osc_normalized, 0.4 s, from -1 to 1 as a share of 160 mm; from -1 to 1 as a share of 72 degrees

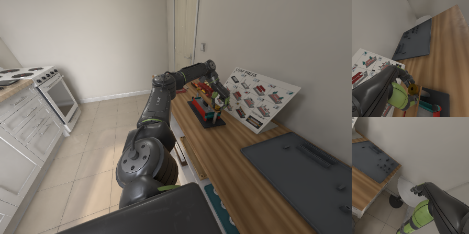R 281 -285 365, 0 0 -100, 100 0 0, 96, tips 15 -12 123, 21 106 124, 4 106 125, -12 107 122, -28 104 102. L 467 546 133, 0 1 -100, -60 80 1, 26, tips 17 -24 124, 24 -67 126, 7 -63 125, -10 -43 56, -22 -42 51. Base. Head 71 37. Camera 49 83 497, 26 75 -61, 94 -33 0

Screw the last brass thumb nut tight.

[0.001, 0.000, 0.000, 0.000, 0.000, 0.000, -1.00, 0.000, 0.000, 0.000, 0.000, 0.000, 0.000, 0.000, 0.000, 0.000, 0.000, 0.000, 0.000, 0.000, 0.000, 0.000, 0.001, 0.005, 0.005, 0.008, -0.001, 0.319, 0.23, -0.009, 0.018, 0.001, 0.000, -0.027, 0.000, 0.002, -0.051, -0.002, 0.001, 0.021, 0.036, 0.003, 0.013, 0.040, 0.001, 0.000, -0.001, 0.000, 0.000]
